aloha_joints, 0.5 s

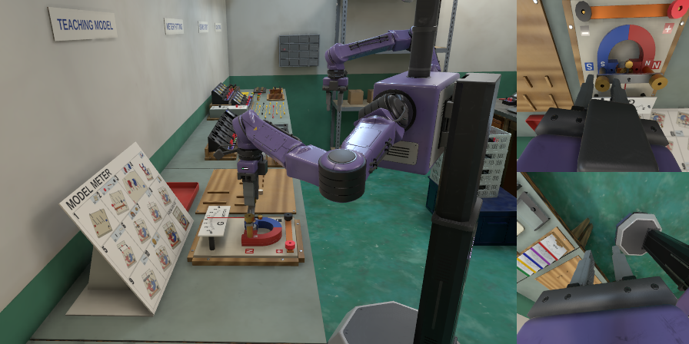R joints 157 51 34 119 -28 -93 -30, 420 -245 244, 0 0 -100, -97 -22 0, 35. L joints 145 105 36 124 -59 -120 -94, 371 417 104, 0 0 -100, -34 94 0, 34. Torso joints 729. Base. Camera -219 1217 558, 54 -77 -35, -82 -57 -2
[2.539, 1.830, 0.628, 2.166, -1.024, -2.100, -1.638, 0.36, 2.746, 0.892, 0.597, 2.082, -0.493, -1.620, -0.532, 0.37, 0.729, 0.000, 0.000, 0.000]

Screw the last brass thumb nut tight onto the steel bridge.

[2.401, 1.794, 0.744, 2.167, -1.030, -2.031, -0.465, 0.36, 2.748, 0.892, 0.597, 2.081, -0.490, -1.622, -0.532, 0.37, 0.728, 0.000, 0.000, 0.000]
